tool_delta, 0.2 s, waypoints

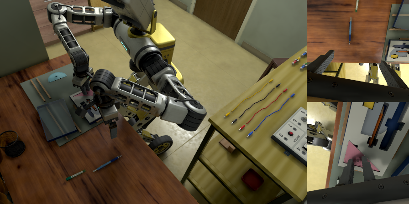R -265 870 762, 0 100 0, -35 0 -94, 20. L -104 682 450, 0 100 0, -47 0 88, 110. Base. Camera 1586, 7 77 63, 100 -9 0

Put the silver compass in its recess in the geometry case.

R485487486500499499500 L499500500 B500500500
